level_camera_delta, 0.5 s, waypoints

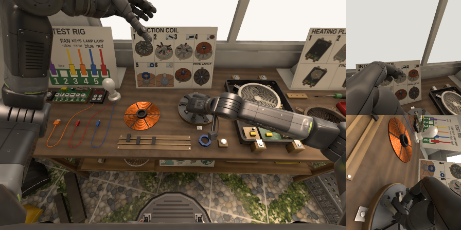R 104 532 406, 17 87 46, -93 0 36, 2, tips 15 35 124, 16 60 125, 6 45 63, -10 42 56, -22 42 51. L -60 164 409, 73 68 9, -1 14 -99, 96, tips 15 12 123, 21 -106 124, 4 -106 125, -13 -107 122, -28 -104 102. Base. Head 0 52. Camera 586, 0 81 59, 100 0 0

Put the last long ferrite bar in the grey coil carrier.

R500516501500499500498t500506498i500494498m500500500r500500500l500500500 L500500500500500500500 B500500500
